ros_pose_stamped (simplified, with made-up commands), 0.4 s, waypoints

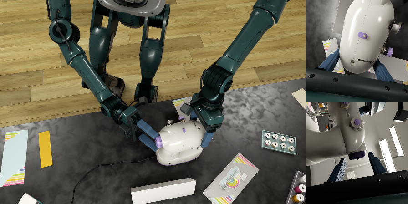R 560 283 154, 48 85 23, -22 -14 97, 57. L 492 410 147, 34 0 -94, -80 -52 -29, 80. Camera 836 327 897, -48 -10 -87, -26 96 4
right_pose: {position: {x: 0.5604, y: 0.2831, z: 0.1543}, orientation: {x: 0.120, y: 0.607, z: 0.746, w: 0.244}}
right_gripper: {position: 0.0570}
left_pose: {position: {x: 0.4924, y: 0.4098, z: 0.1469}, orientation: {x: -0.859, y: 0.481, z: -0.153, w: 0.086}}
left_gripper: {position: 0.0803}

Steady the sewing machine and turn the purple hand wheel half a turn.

right_pose: {position: {x: 0.5603, y: 0.2832, z: 0.1563}, orientation: {x: 0.197, y: 0.689, z: 0.675, w: 0.173}}
left_pose: {position: {x: 0.4923, y: 0.4105, z: 0.1469}, orientation: {x: -0.860, y: 0.479, z: -0.153, w: 0.085}}
left_gripper: {position: 0.0709}
